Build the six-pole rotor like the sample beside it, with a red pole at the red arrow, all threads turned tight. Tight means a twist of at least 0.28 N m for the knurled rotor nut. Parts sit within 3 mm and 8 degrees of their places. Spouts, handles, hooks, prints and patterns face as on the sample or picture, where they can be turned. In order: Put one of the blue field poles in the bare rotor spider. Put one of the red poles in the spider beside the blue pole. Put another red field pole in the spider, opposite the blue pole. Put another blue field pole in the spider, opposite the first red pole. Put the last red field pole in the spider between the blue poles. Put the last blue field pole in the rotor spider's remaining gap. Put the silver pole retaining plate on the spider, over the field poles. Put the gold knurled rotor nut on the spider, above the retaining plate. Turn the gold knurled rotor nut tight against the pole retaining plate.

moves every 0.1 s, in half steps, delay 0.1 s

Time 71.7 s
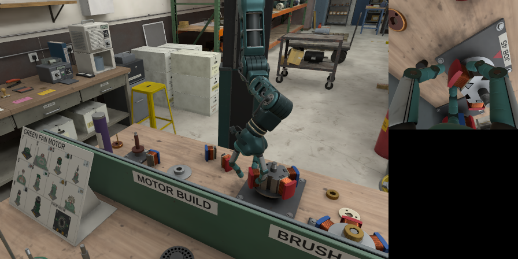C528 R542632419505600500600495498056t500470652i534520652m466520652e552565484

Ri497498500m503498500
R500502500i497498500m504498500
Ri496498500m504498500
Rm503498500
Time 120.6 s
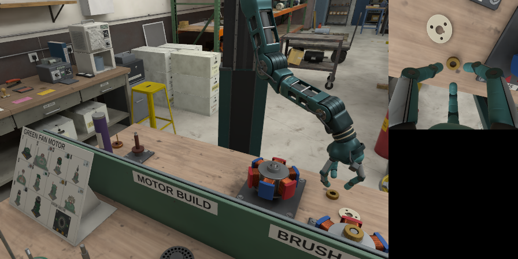C528 R611639416500600500428500569049t500468653i528516652m472516652e568562483

hold
hold
R500508500
R500518500
R500528500
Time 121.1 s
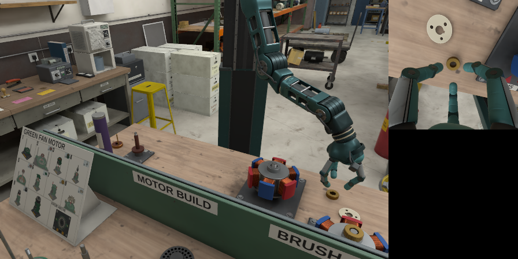C528 R611640416500600500428500569049t500468653i528516652m472516652e568562483

R500534500
R500536500
R502534500t500503500i498499500m502499500
R502528500500498500500t500505500i496498500m504498500
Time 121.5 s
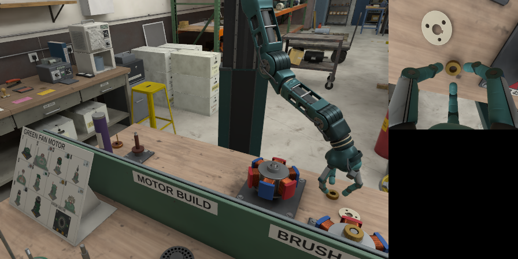C528 R611647416500600500428500569049t500468653i528516652m472516652e570560480

R500520500t500505500
R500512500t500504500i496498500m504498500
Rt500502499
Rt500507497i492496497m508495497
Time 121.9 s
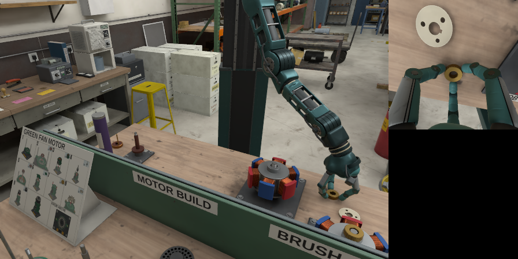C528 R611651416500600500427500569039t500473652i524514652m475514652e572558476

Rt500512496i486492494m514492494
Rt500509497i488493495m511493495
hold
Rt500508497
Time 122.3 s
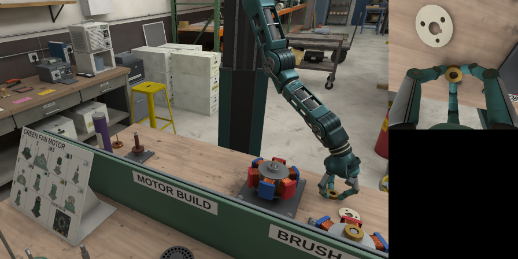C528 R611652416500600500427500569033t500476652i522513651m478512651e572558476

Rm511494495
Rt500509497
Ri488493495m512493495
R500496500
R498480498t500510496i487493495
R492464497500502500500i487492494m513493494
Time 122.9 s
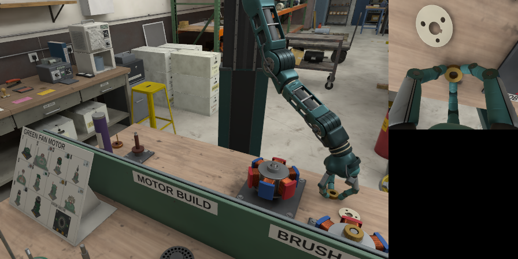C528 R611651416500600500427500568033t500476652i522513651m479512651e572558477

R481452493500506500500
R469446490500508500500t500512495i486492493m514492493
R462444484500510500500i484491493m515491493
R458446482500512500500
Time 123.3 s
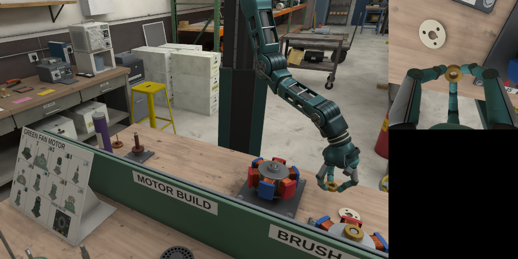C528 R607640414500600500430500572032t500476652i522513651m479512651e567562482

R458450482500512500500
R462456484500510500500
R469462488500508500500
R477470491502506500500
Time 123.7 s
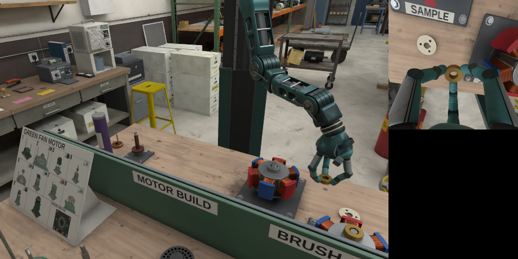C528 R598630410500600499437501577032t500476652i522512652m479512651e562564485

R489484494
hold
R500500500500500502500
hold
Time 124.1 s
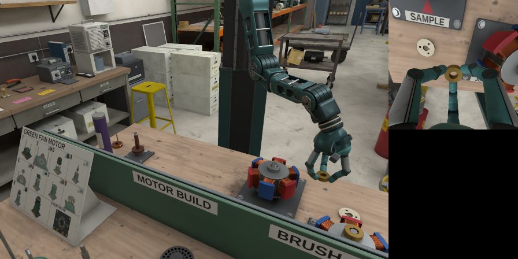C528 R595627409500600500438500579032t500476652i522512652m479512651e561564484

hold
B499500500
B490500500
B476500501
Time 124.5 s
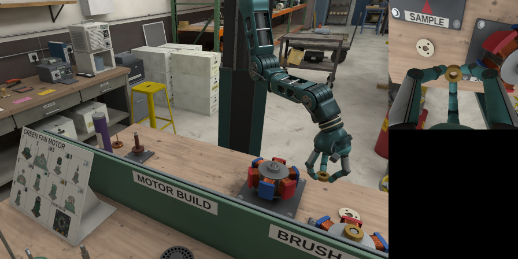C528 R595627409500600500438500579032t500476652i522512652m479512651e562564485

B466500506
R502492512498500500500 B465499511
R503494508 B475499510
hold
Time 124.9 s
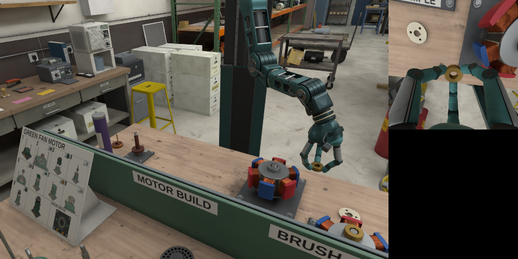C528 R597626424500600500439500579032t500476652i522512652m479512651e563564497

hold
hold
hold
hold
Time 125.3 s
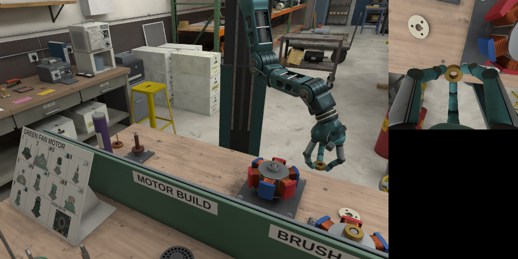C528 R599628423500600501438499578032t500476652i522512652m479512651e565564500

hold
hold
hold
hold
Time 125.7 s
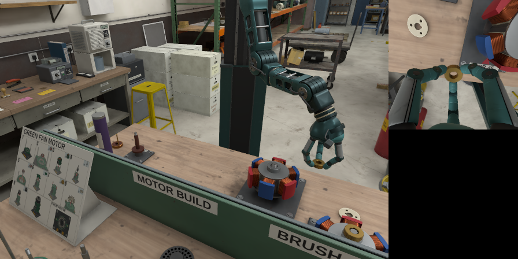C528 R599627425500600500438500579032t500476652i522512652m479512651e564564499

R479488493500482500500t500513494 B500500500
R456472494500462500500
R434458495500444500500
R419448488500430500500
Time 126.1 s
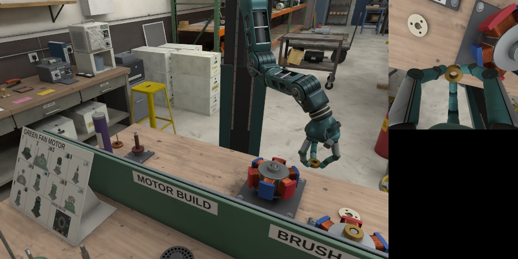C528 R592623423500600500424500565032t500477651i522512652m479512651e562564499

R411444483500422498500
R408450481502420498500
R410468481502420500500
R419492486502424502500
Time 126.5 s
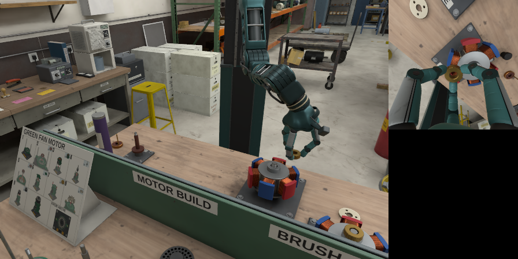C528 R573613420501600500401501513032t500477651i522512652m479512651e555560490

R437514491502436500500
R458526494502454500500
R478520497500476500500
R492506499500492500500
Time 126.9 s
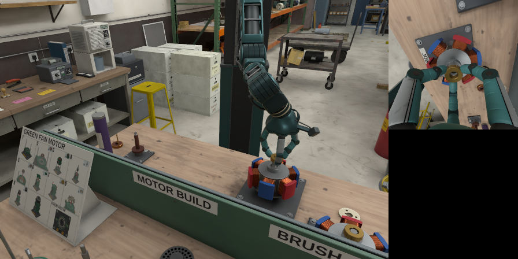C528 R561616418501600501404501471032t500477651i522512652m479512651e549553479

hold
R502498500500500502500
hold
hold
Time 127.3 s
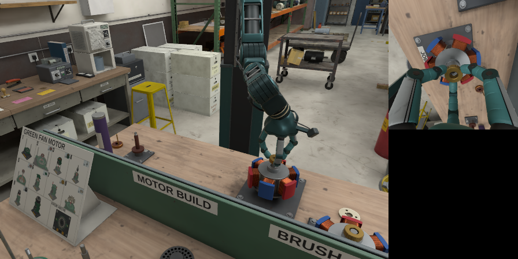C528 R560616418500600501405500470032t500477651i522512652m479512651e549552478

hold
R500500502
R499502504
R499504504498500500500
R500506502
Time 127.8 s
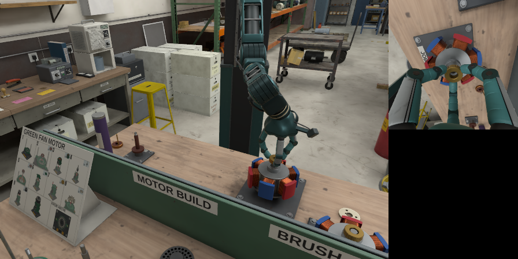C528 R560617418500600500405500470032t500477651i522512652m479512651e549553478

R500508500
R500508500
R500508500i484491492m514492494
R500508500
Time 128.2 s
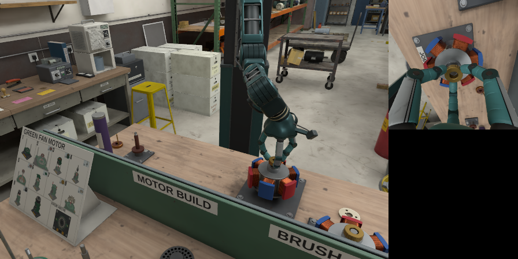C528 R560619419500600500405500470032t500477651i522512652m479512651e549553479

R500508500
R500508498
hold
R500500498
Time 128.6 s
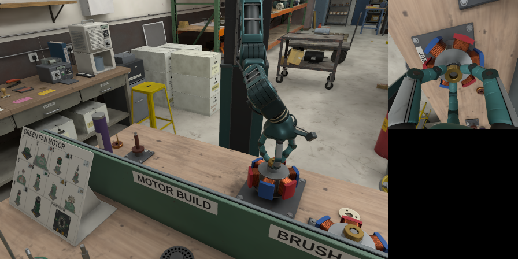C528 R560620419500600500405500470032t500477651i521512651m478513652e549553479

hold
hold
hold
hold
hold
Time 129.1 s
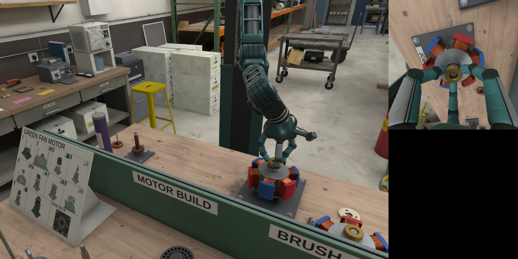C528 R560620419500600500405500470032t500477651i521512651m478513652e549553479

R500502498500546500500
R500502498500592500500
R500502498500608500500
R500502498500608500500
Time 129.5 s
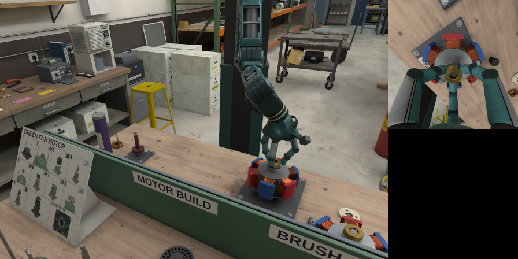C528 R560620419500600500401500513032t500477651i521512651m478513652e549557485

R500502500500610500500
R502502500498608500500t500509496i488494495m512494495
R502502500498606502500t500503499i496498499m504498499
R502502500498594500500t500499500i501500500m499500500
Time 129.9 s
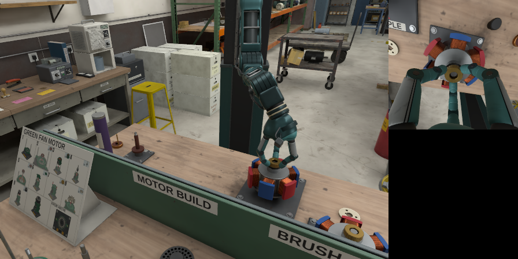C528 R560620419500600500442500581033t500477651i522513651m478513652e552564497

R500502500500524500500t500499500m499501500
R500504500502444500500t500498500i501501500m498501500
R498504500502402500500t500498500i501501500m498501500
R498502500500390500500t500498500i502501500m498501500
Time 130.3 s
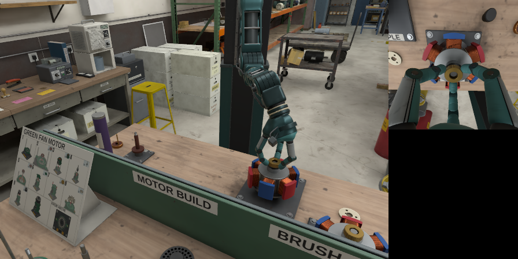C528 R560620419499600501440499580037t500474652i523514652m476514652e552565499

R500500500498386500500
R500498498500384498500t500498500
R498498498500386500500t500498500i501501500m499501500
R500500498500386500500t500499501i500500501m500500501
